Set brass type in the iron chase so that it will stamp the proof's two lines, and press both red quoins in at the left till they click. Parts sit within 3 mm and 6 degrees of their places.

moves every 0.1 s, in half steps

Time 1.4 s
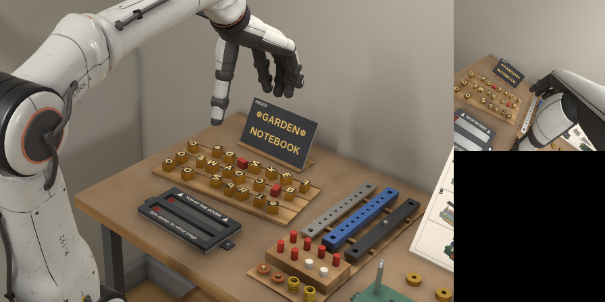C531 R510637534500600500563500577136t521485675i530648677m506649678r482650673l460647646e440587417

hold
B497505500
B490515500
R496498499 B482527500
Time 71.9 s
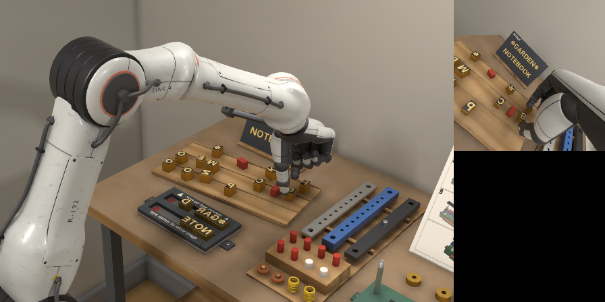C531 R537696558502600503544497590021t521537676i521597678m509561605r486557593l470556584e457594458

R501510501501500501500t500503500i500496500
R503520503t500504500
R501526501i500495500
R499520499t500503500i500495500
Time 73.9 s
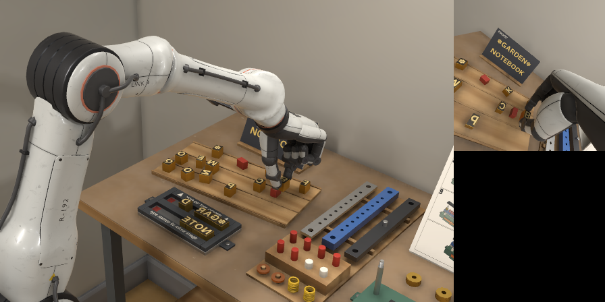C531 R533693557502600503567496574007t522545676i522585678m509562593r486558583l470558575e451591455

R480496491499532499500
R479496490499532499500
R476496490499536499500m500501498r500502498l500501499
R475496488497542500500
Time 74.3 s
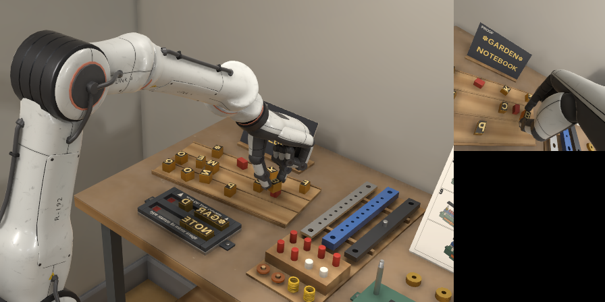C531 R528693555503600503584497554008t522545676i522585678m509563589r486559580l469559573e446590453

R470494487497552500500
R465496484499560499500
R456496481499572499500
R451496478497582500500
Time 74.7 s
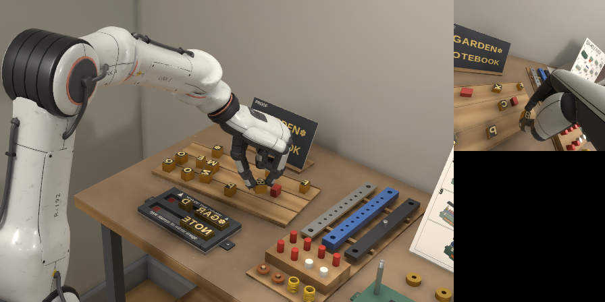C531 R520692551503600502600496507008t522545676i522585678m509564589r486560580l469560572e443590456

R448498478497588500500
R447500477496590501500
R447500477496590501500
R447502477497588503500
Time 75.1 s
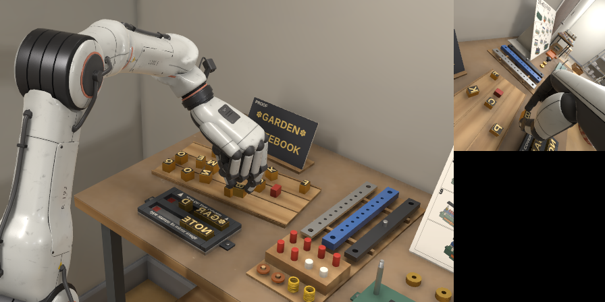C531 R509692547505600500583496444008t522545676i522585678m509564589r486560580l469560572e443594467

R444504477496590504500
R445504475497590506500
R447504477499592504500
R445504475499592504500
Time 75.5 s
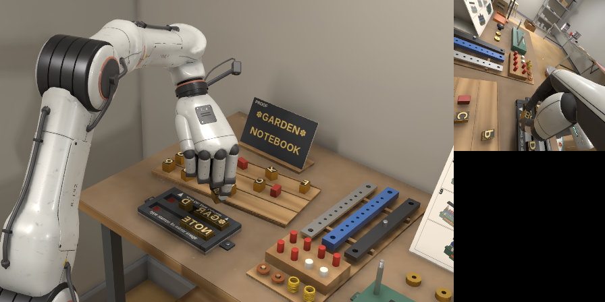C531 R499692542504600498537497407008t522545676i522585678m509564589r486560580l469560572e447600478

R445506475497590506500
R445508475500588506500
R448508475500590506500
R448506475500590506500
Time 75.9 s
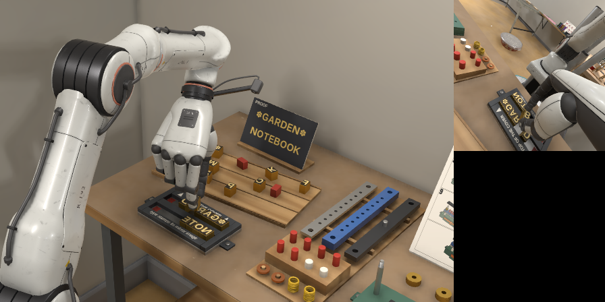C531 R486694537501600496463497407008t522545676i522585678m509564589r486560580l469560572e452603481

R454504478501576504500
R463502483501560504500
R479500490501534504500
hold
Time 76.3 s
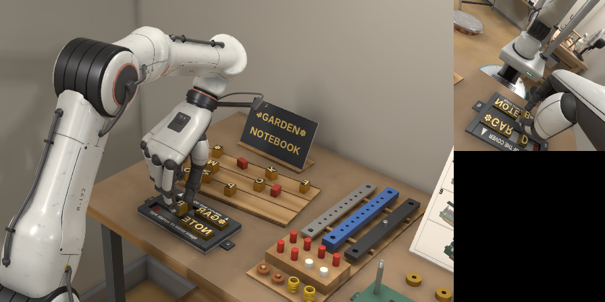C531 R480695534499600497432497426008t522545676i522585678m509564589r486560580l469560572e454601477

hold
R499498499501500504500
hold
hold
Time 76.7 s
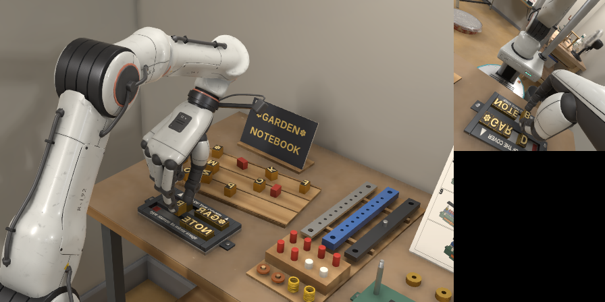C531 R480695534497600497432496426008t522545676i522585678m509564589r486560580l469560572e454601477

R500506494501502501500
R501514493501504501500
R501518493
R500516497
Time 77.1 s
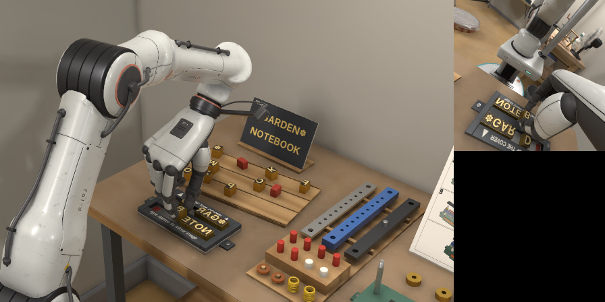C531 R480698534497600497431496428008t522545676i522585678m509564589r486560580l469560572e455601477

R500514497
R500512497
hold
hold
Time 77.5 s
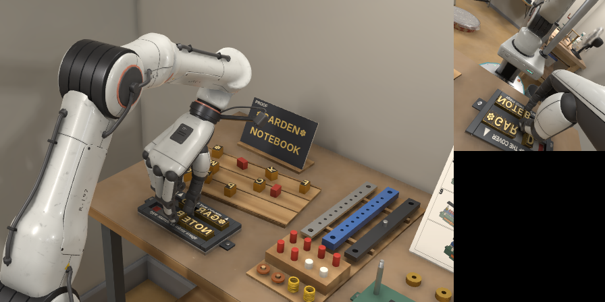C531 R480701534497600497431496428008t522545676i522585678m509564589r486560580l469560572e455602477

hold
R503502494t501506498i501494498
R506506492t499500500i500499500
Rt500499500i500501500
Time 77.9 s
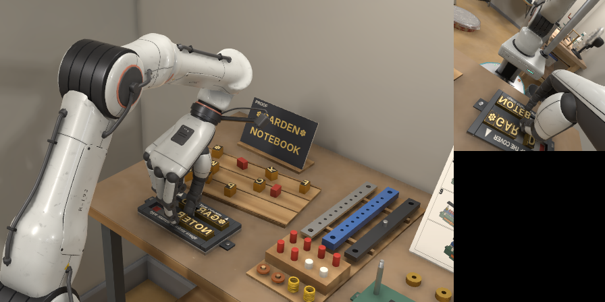C531 R480701533497600498431496428009t520545676i522586678m509564589r486560580l469560572e455602477

Rt501498500i500501500
R501500496t502497500i500502499
R501494496t502496500i500502499
R500478497t501490501i499509500m500499506r500500504l501497503
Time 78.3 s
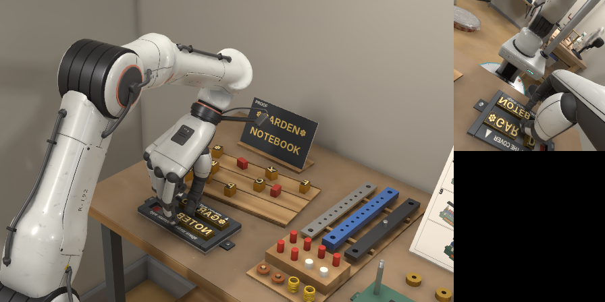C531 R480700533497600498431496427012t520542676i522589678m509564589r486560580l469560572e455602477

R500464503500496500500t501489501i499508500r500498505l500498504
R498468530500476500500t502491500m499499511r500496506l501497508
R495484561500452500500t501497500i500501500r500498507l500499505
R495494586499434499500t500503500m500501506
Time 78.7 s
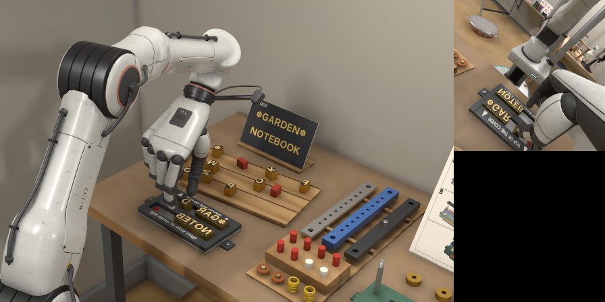C531 R480695542497600498451496413025t522533676i521597678m509562600r486557588l469556580e454604481

R495494598499426499500m500500503r500501505l501500502
R492496603500422497500m500500503r500500503l501500502
R490498605501420499500m500500503r500500503l501500502
R492500606501418499500t500501500m500500503r500500503l500500503
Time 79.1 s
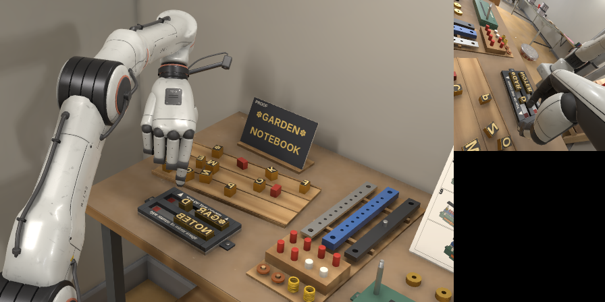C531 R479694564498600496507496400021t522536677i521597678m509562603r486557592l469556582e448617498

R494500609503416497500m500500503
R492502612503414497500
R493504607503418497500l501499501
R495506595503428497500
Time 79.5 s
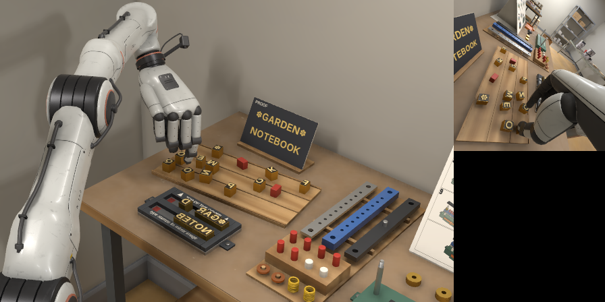C531 R477696587501600495563495422021t522537677i521596678m509562605r486557594l470556584e441629508

R496504574504444499500
R497500542506466497500
hold
hold
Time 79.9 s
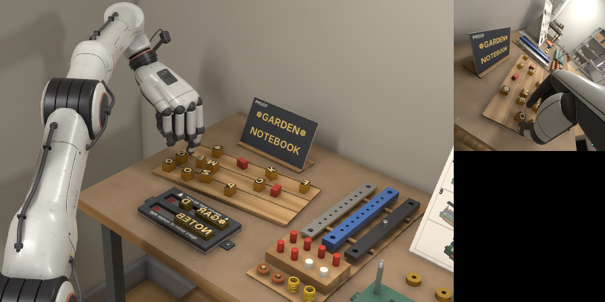C531 R477696594503600497577496437021t522537677i521596678m509562605r486557594l470555585e438631510

R500498500503500500500
hold
hold
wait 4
R501498496
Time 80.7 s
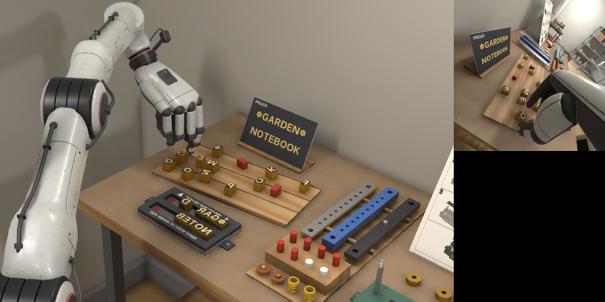C531 R477696595503600498577496437021t522537677i521596678m509562605r486557594l470555585e437631510

hold
hold
hold
R500502494t500505500i500495500
R501508493501500501500
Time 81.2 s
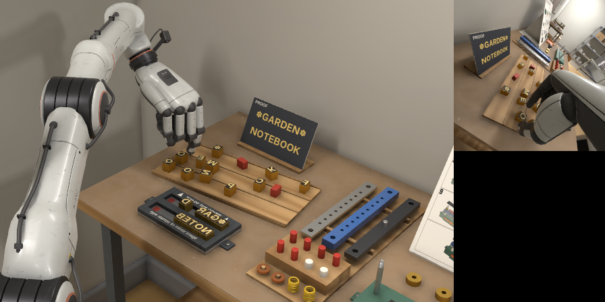C531 R477696594503600498577496437021t522537677i521596678m509562605r486557594l470555585e438630509

R503512494t500505500i500495500
R501512496t499504500i500495500
R500516497t499504500i500495500
R500518497t499504500i500494500
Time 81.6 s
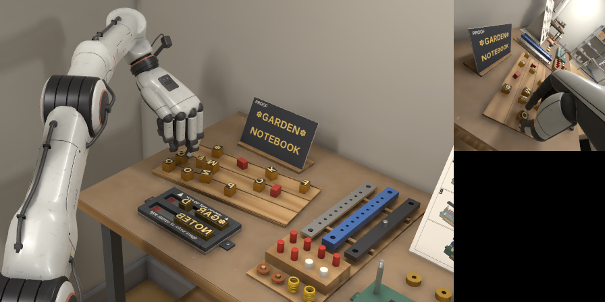C531 R477700594502600498577497437010t521544677i522589678m509562606r486557594l470555585e438630509

R500512497t500504500i500494500
R500504497t500505500i500494500
Rt500501500i500499500
Rt501504498i501495498m500500499r500500499l500500499
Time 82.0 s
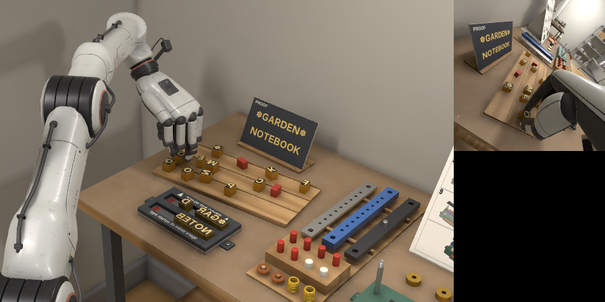C531 R477702594502600498577497437005t521547677i522585679m509562606r486557594l470555585e438630509

Rt501509497i502490496m500500496r500500496l500501497
R500498497t501513496i502487496m500499495l501501496
R500494497m500500495r500500496l501501496
R500488497m500500495r500500496l501501496
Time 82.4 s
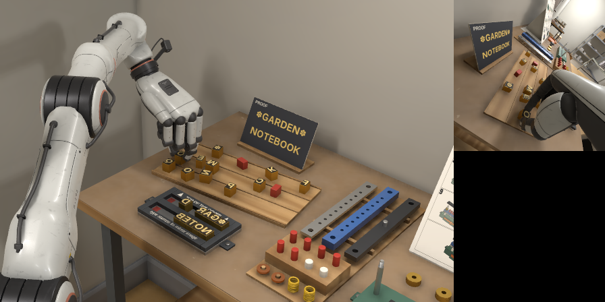C531 R477702594502600498577497437004t521547676i522583678m509562601r486557590l470556581e438630509

R501466499m500500495r500500496
R500446494m500500496r500500496l500501497
R496454470500502500500m500500496r499501496l500501497
R494480442m500500496r499501496l500501497
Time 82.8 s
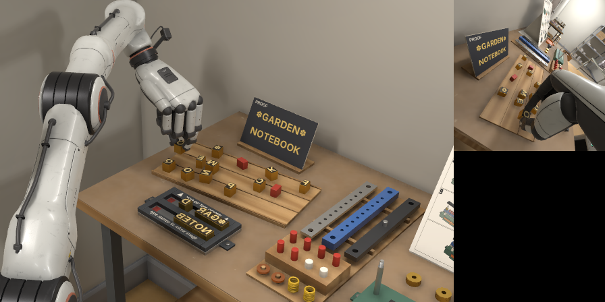C531 R477694592502600498577497436004t521547676i522583678m509562596r486557585l470558577e438626507

R492490421499502499500
R491490408m500500496r500501497l500501497
R488492399500504500500
R487496390m500501497r500502498l500501498
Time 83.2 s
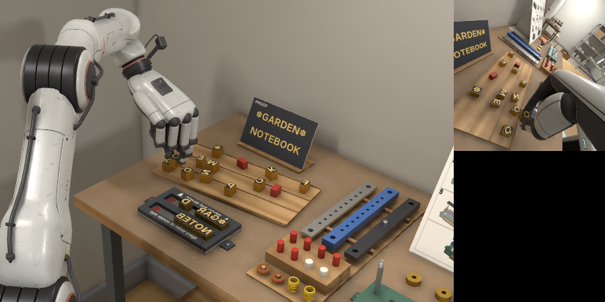C531 R475693573503600499576497435004t521547676i522583678m510562591r486558581l469559573e436607490

R487500384497504500500
R487504381
R487506390497504500500t502512497m500501499r499502499
R490506409497504500500
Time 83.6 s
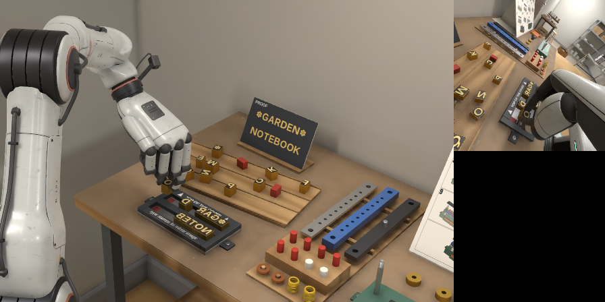C531 R472694549503600499575498433005t521547676i522583678m510564590r486560580l469559572e434594471

R494504439
R499502473
hold
hold
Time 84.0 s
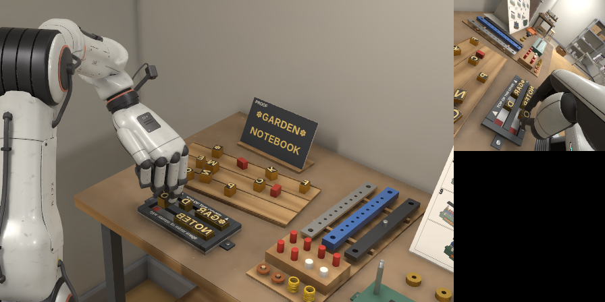C531 R472695541503600499574497433005t521547676i522583678m510564589r485561580l469560572e434592465

hold
hold
R500506497500502500500
R500514494501504501500
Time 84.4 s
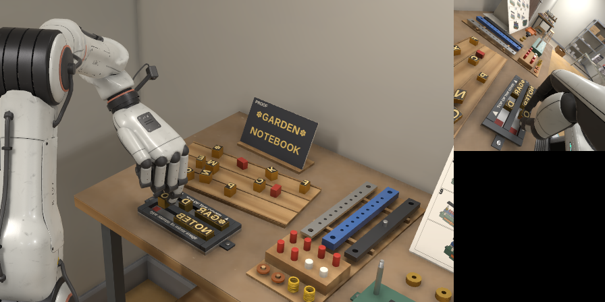C531 R472695541503600498574496432005t521547676i522583678m510564589r485561580l469560572e434592466

R501518496
R503514497
R500514497
R500512497
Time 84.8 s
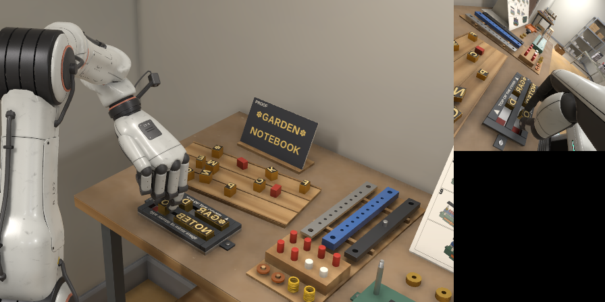C531 R472699541502600498573497431005t521547676i522583678m510564589r485561580l469560572e434593467

hold
hold
hold
R500502497t501506498i501494498
